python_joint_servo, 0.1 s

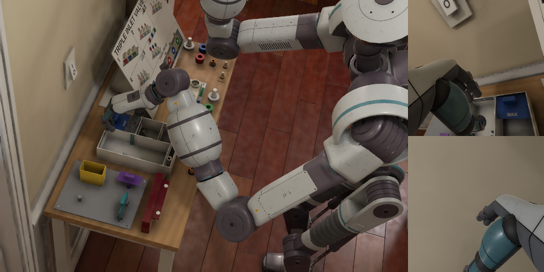R joints 74 14 -13 127 13 -89 102, 720 -99 659, 69 72 -9, 72 -69 7, 119, tips 21 -14 152, 30 130 154, 6 130 155. L joints 55 12 -41 107 -3 -100 53, 738 11 114, 12 3 -99, -95 -27 -12, 39, tips 21 -28 153, 34 -87 154, 9 -87 155. Torso joints 510. Camera 574 1358 1775, -5 -63 -78, -99 -8 12
right.servo_j([1.288, 0.246, -0.224, 2.222, 0.228, -1.546, 1.780])
right.gripper.move(0.119)
right.move_thumb(0.021, -0.014, 0.152)
right.move_index(0.030, 0.130, 0.154)
right.move_middle(0.006, 0.130, 0.155)
left.servo_j([0.960, 0.215, -0.715, 1.859, -0.058, -1.752, 0.933])
left.gripper.move(0.039)
left.move_thumb(0.021, -0.028, 0.153)
left.move_index(0.034, -0.087, 0.154)
left.move_middle(0.009, -0.087, 0.155)
torso.move(0.510)

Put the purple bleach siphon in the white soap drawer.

right.servo_j([1.287, 0.246, -0.225, 2.222, 0.226, -1.545, 1.780])
left.servo_j([0.946, 0.193, -0.692, 1.867, -0.185, -1.913, 1.055])
left.gripper.move(0.038)
left.move_thumb(0.021, -0.029, 0.153)
